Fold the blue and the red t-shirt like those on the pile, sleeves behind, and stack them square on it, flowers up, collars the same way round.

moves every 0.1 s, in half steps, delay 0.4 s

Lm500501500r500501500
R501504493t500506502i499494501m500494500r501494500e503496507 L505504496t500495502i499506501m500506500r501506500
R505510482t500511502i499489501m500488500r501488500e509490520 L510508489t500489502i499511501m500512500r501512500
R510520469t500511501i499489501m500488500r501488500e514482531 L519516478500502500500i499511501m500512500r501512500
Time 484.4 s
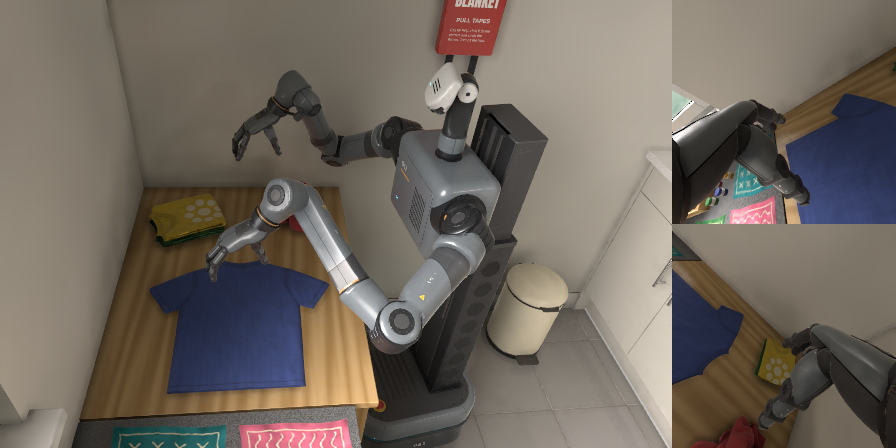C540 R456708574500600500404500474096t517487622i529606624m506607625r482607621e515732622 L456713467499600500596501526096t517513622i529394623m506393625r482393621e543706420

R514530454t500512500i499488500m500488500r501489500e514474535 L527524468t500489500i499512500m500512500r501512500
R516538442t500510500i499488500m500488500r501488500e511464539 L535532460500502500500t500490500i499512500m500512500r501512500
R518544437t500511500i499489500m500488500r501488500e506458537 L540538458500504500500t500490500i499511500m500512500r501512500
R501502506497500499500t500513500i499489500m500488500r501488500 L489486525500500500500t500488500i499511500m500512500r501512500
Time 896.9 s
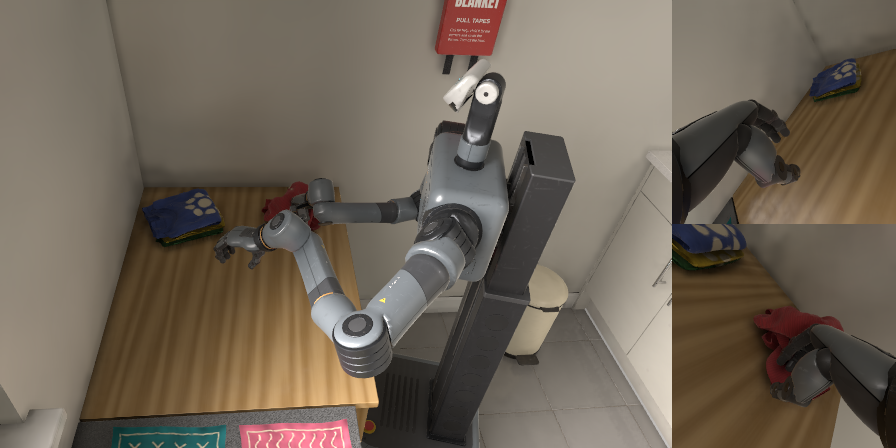C540 R488776579500600500456500590028t517524624i525569625m506569625r485569621e586747574 L454729488481598509589521459047t517485623i526422625m506421625r485421621e522681390

R500514500m500501500
hold
Ri500501500 L498502501
Rm500502501r500501499
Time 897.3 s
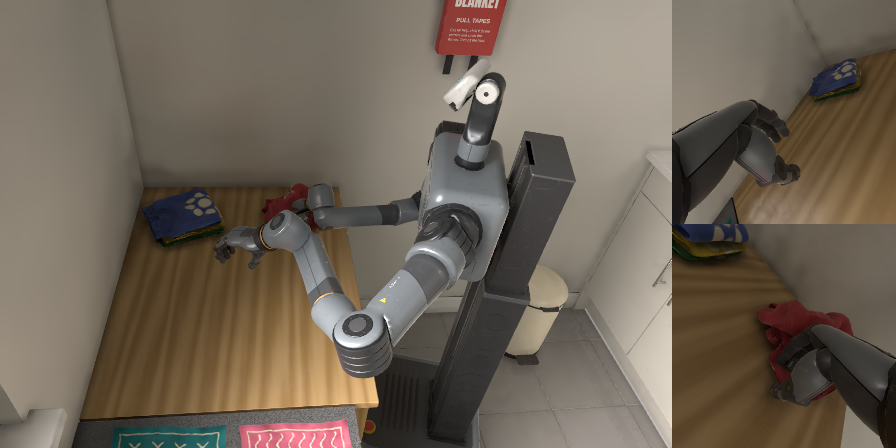C540 R488781579500600501456499590028t517524624i525568625m506568624r485569621e587747574 L454729488481598509589521459047t517485623i526422625m506421625r485421621e522681390

hold
Ri500502500
Rm500503502r500501500
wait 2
Rr500500501
Rm500503502
hold
Rt500502500i500501501m500501502r500499500
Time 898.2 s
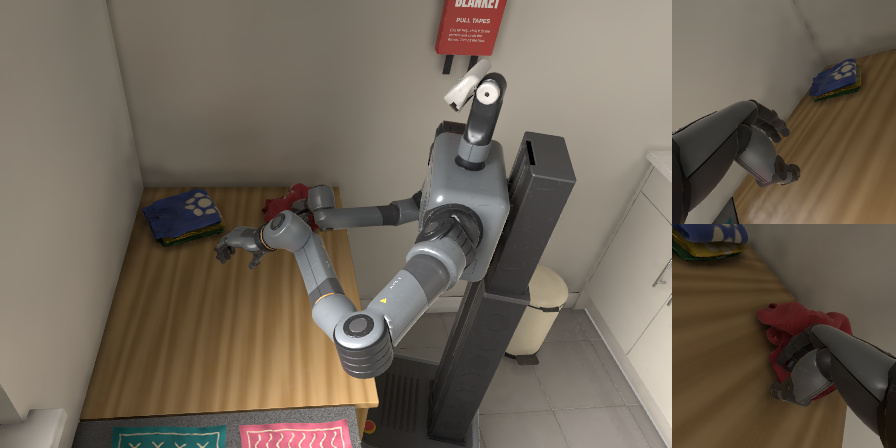C540 R488781579499600501456498590028t517524624i526569624m506568624r485570621e587747574 L454729488481598509589521459047t517485623i526422625m506421625r485421621e522682390

Rt500505500i500497501m500496501r500495500
R498514501
R498514501t500505500i500495500m500495500r500495500
R500514500t500504500i499494500m500495500r500495500
R500514500t500504500m500495500r500495500
R500514500t500504500i499494500m500496500r500495500
R502516499t500504500i499494500m500496500r500495500
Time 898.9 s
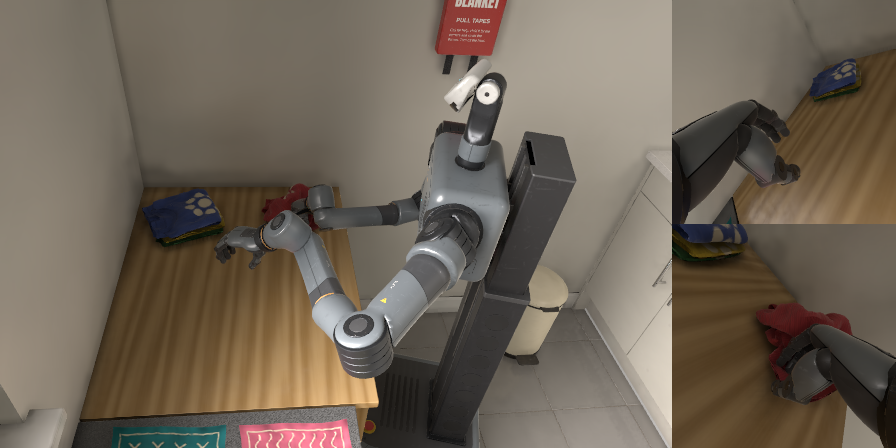C540 R488781579499600502456498590021t517528624i525566625m506565624r486565621e587747574 L454729488481598509589521459047t517485623i526422625m506421625r485421621e522681390

R502516499t500504500i499494500m500496501r500495500
R503516501t500505500i500499500m500496501r500494500
Rt500505500m500496500r501494500
R502518499t500505500m500495500r501494500
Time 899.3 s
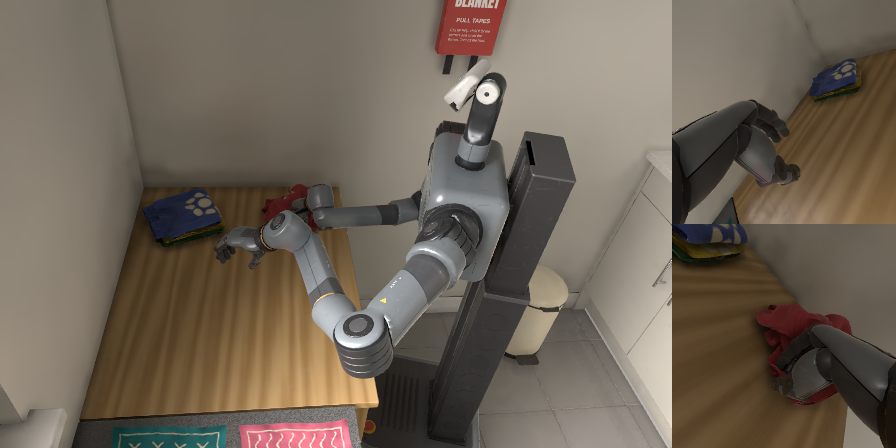C540 R487781580499600501456498590011t517533624i525561625m506560624r486559621e587747575 L454729488481598509589521459047t517485623i526422625m506421625r485421621e522681390

R503516501t500505500m500500501r501494500
R502516499t500506499i500502500m500501500
Rt500507499
Rt500506498i500498500m500499500r500501499
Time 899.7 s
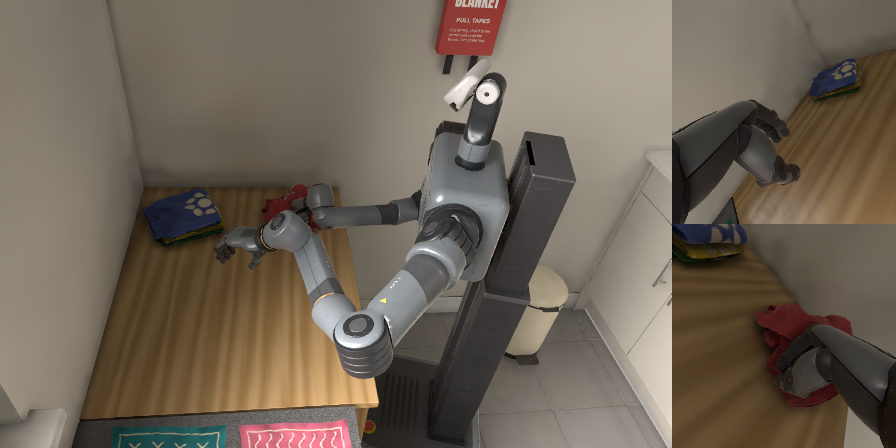C540 R487781580499600501456498590003t517537624i524558625m506555624r487553621e587747575 L454729488481598509589521459047t517485623i526422625m506421625r485421621e522681390

Rt502518493i499491497m500495499
Rt504529486i499484494m500491497
Rt505535482i499482492m500490496r500501500
R502516499
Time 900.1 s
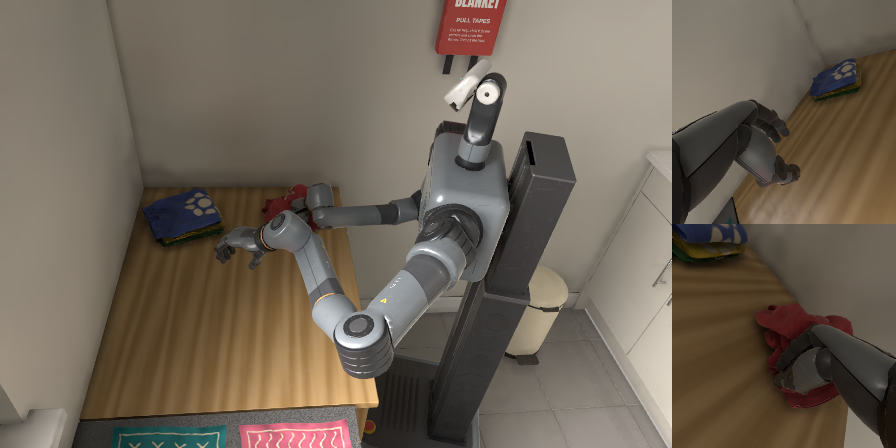C540 R487781580499600501456499590001t517539624i525558624m506556624r487549622e587747575 L454729488481598509589521459047t517485623i526422625m506421625r485421621e523681390

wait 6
R502508499
R504498498499498498500
R501484497500498500500
R500470496503498503500
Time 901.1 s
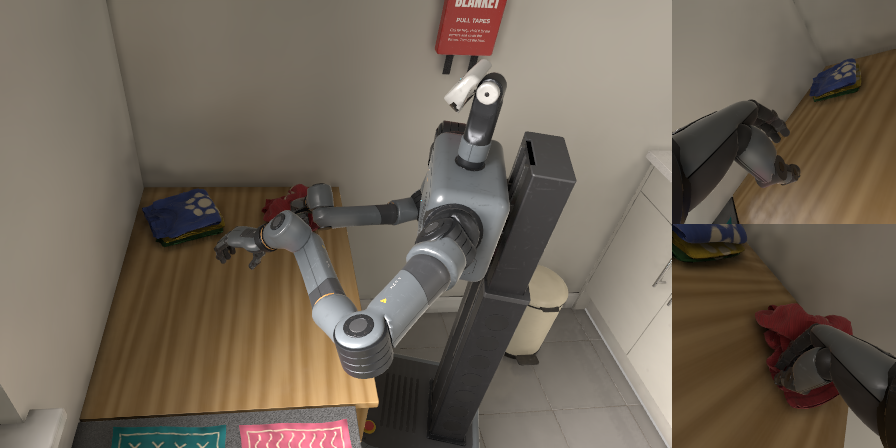C540 R487781581499600501456499590000t517540624i524557624m506555624r487550621e587747575 L454729488481598509589521459047t517485623i526422625m506421625r485421621e523681390

R498456495506496504500
R498448495505494502500e490496511
R496448495506492504500e490494516
R494448496509492505500
